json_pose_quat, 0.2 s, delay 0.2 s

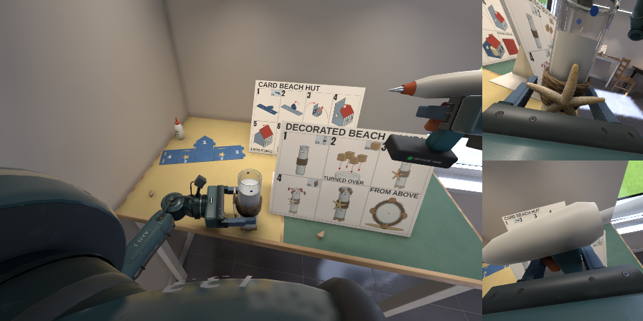R 539 -154 392, 87 24 -43, 26 -96 0, 55. L 394 151 101, 48 -87 -4, -87 -49 1, 89. Base. Camera 104 36 566, 65 32 -69, 44 -90 0
{"right": {"position": [0.539, -0.154, 0.392], "rotation": [0.069, -0.839, -0.113, -0.528], "gripper": 0.055}, "left": {"position": [0.394, 0.151, 0.101], "rotation": [0.356, 0.623, -0.361, 0.595], "gripper": 0.089}, "base": [0.000, 0.000, 0.000]}

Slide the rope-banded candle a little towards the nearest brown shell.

{"right": {"position": [0.538, -0.154, 0.393], "gripper": 0.053}, "left": {"position": [0.385, 0.165, 0.101], "gripper": 0.091}}
